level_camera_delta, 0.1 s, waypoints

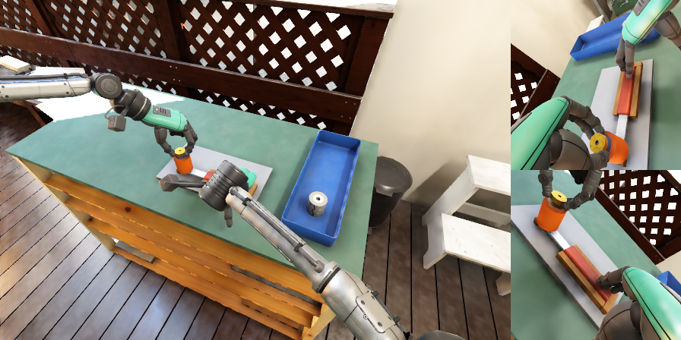R -58 494 353, 0 100 2, 8 -2 100, 96, tips 15 -12 123, 21 106 124, 4 107 125, -13 107 122, -28 104 102. L -204 445 480, -1 100 0, -96 -1 -29, 20, tips 15 -29 124, 23 -64 125, 5 -65 125, -10 -42 56, -22 -42 51. Base. Camera 541, -1 74 68, 100 1 0

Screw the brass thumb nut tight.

R500503499498500500500t500500500m500497501 L501501500499535499486t500494499i500503500m501503499r500500500l500500500 B499500500
